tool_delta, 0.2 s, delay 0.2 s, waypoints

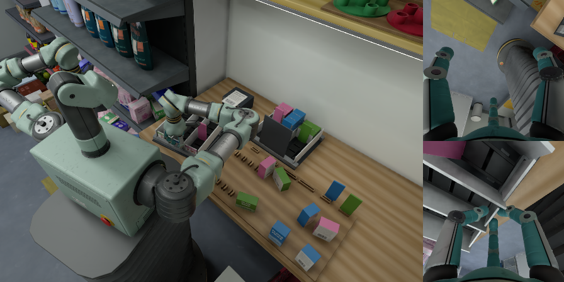R -141 873 755, 0 100 5, -50 5 -87, 18, tips 0 -19 147, 14 8 146, -14 8 146. L -505 725 832, 0 100 0, 97 0 22, 142, tips 0 82 147, 71 -41 147, -71 -41 147. Base. Camera 929, 0 75 66, 100 -1 0

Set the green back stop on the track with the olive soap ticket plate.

R500500495500500500505t500498500i503502500m497502500 L500501500500501500500t500500500 B500500500
